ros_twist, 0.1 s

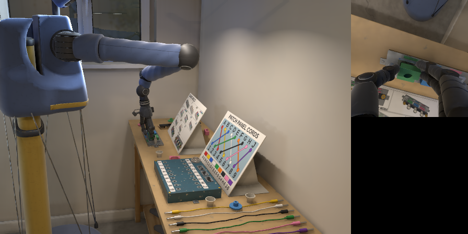R 525 -143 923, 14 -1 -99, 1 100 -1, 44, tips 0 -35 177, 15 25 177, -15 37 179. Base. Camera -225 -1920 1566, 45 85 -27, 89 -46 2

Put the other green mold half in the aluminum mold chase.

twist: {linear: {x: 0.009, y: -0.001, z: -0.022}, angular: {x: 0.00, y: 0.00, z: 0.00}}
gripper: {position: 0.031}
thumb: {thumb_x: 0.000, thumb_y: -0.012, thumb_z: 0.002}
index: {index_x: 0.000, index_y: 0.010, index_z: 0.000}
middle: {middle_x: 0.000, middle_y: 0.010, middle_z: 0.000}
cmd_vel: {linear: {x: 0.000, y: 0.000}, angular: {z: 0.00}}
